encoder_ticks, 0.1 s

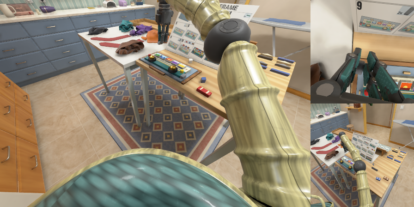R joints 113 -17 79 28 -64 -101 -97, 855 283 908, 1 0 -100, -59 -81 0, 17. Torso joints 286. Base. Camera 110 30 1135, 62 25 -74, 38 -92 0
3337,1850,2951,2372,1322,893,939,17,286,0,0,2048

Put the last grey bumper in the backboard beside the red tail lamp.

3347,1871,2958,2435,1335,902,1216,0,286,0,0,2048
